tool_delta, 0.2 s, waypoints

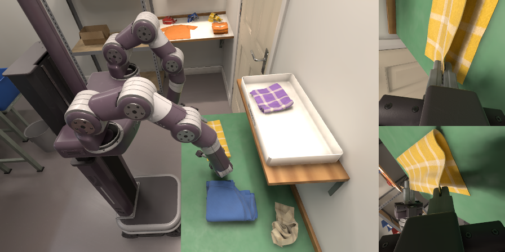R 58 848 600, -9 65 76, -22 73 -65, 2. L 25 862 832, 77 63 10, -62 78 -8, 6. Base. Camera 1653, -5 73 68, 100 7 0

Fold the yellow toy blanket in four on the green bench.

R501507506495501496499 L499503503500500500498 B500500500
